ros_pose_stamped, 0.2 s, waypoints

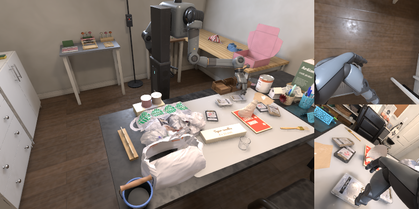R 279 -605 843, -1 -1 -100, -40 -92 1, 87, tips 17 -5 124, 28 98 125, 6 99 125, -13 40 67. L 212 235 655, 63 -66 -41, 11 -45 89, 96, tips 17 13 122, 29 -106 123, 6 -107 125, -18 -107 121. Base. Camera -829 -1359 1570, 36 72 -59, 89 -45 -1
right_pose: {position: {x: 0.2788, y: -0.6045, z: 0.8430}, orientation: {x: 0.979, y: -0.206, z: -0.004, w: 0.006}}
right_gripper: {position: 0.0871}
right_thumb: {thumb_x: 0.0170, thumb_y: -0.0051, thumb_z: 0.1237}
right_index: {index_x: 0.0283, index_y: 0.0983, index_z: 0.1251}
right_middle: {middle_x: 0.0056, middle_y: 0.0986, middle_z: 0.1247}
right_ring: {ring_x: -0.0131, ring_y: 0.0402, ring_z: 0.0666}
left_pose: {position: {x: 0.2121, y: 0.2354, z: 0.6551}, orientation: {x: 0.810, y: 0.220, z: 0.257, w: 0.478}}
left_gripper: {position: 0.0960}
left_thumb: {thumb_x: 0.0169, thumb_y: 0.0126, thumb_z: 0.1220}
left_index: {index_x: 0.0291, index_y: -0.1060, index_z: 0.1235}
left_middle: {middle_x: 0.0056, middle_y: -0.1069, middle_z: 0.1246}
left_ring: {ring_x: -0.0180, ring_y: -0.1070, ring_z: 0.1210}
base: {forward: 0.0000, left: 0.0000, turn_left: 0.000}

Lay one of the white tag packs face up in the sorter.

right_pose: {position: {x: 0.2854, y: -0.6014, z: 0.8189}, orientation: {x: 0.979, y: -0.205, z: -0.004, w: 0.006}}
right_gripper: {position: 0.0910}
right_thumb: {thumb_x: 0.0170, thumb_y: -0.0071, thumb_z: 0.1237}
right_index: {index_x: 0.0283, index_y: 0.1003, index_z: 0.1251}
right_middle: {middle_x: 0.0056, middle_y: 0.1006, middle_z: 0.1247}
right_ring: {ring_x: -0.0131, ring_y: 0.0407, ring_z: 0.0654}
left_pose: {position: {x: 0.2124, y: 0.2351, z: 0.6550}, orientation: {x: 0.810, y: 0.221, z: 0.256, w: 0.478}}
base: {forward: 0.0002, left: 0.0000, turn_left: 0.000}
